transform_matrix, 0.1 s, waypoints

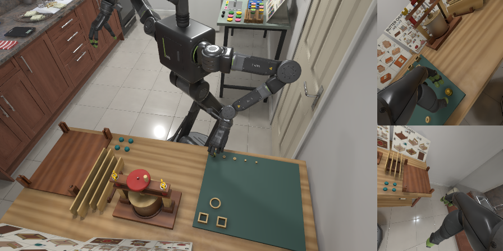R 269 -319 438, 0 0 -100, 100 0 0, 96, tips 15 -12 123, 21 106 124, 4 106 125, -13 107 122, -28 104 102. L 152 400 60, 0 1 -100, -97 -26 0, 35, tips 15 -22 124, 23 -72 125, 6 -71 125, -10 -40 66, -21 -39 60. Base. Camera 696 862 1042, -42 -52 -74, -74 67 -4
right matrix: 0.000 1.000 0.002 0.269 1.000 0.000 0.001 -0.319 0.001 0.002 -1.000 0.438; gripper: 0.096; thumb: 0.015 -0.012 0.123; index: 0.021 0.106 0.124; middle: 0.004 0.106 0.125; ring: -0.013 0.107 0.122; little: -0.028 0.104 0.102
left matrix: 0.257 -0.966 0.001 0.152 -0.966 -0.257 0.010 0.400 -0.009 -0.003 -1.000 0.060; gripper: 0.035; thumb: 0.015 -0.022 0.124; index: 0.023 -0.072 0.125; middle: 0.006 -0.071 0.125; ring: -0.010 -0.040 0.066; little: -0.021 -0.039 0.060
base: 0.000 0.000 0.000

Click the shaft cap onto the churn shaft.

right matrix: 0.000 1.000 -0.001 0.271 1.000 0.000 0.001 -0.317 0.001 -0.001 -1.000 0.437
left matrix: 0.254 -0.967 0.007 0.156 -0.967 -0.254 -0.002 0.399 0.004 -0.006 -1.000 0.032; thumb: 0.015 -0.021 0.124; middle: 0.006 -0.072 0.125; ring: -0.010 -0.040 0.064
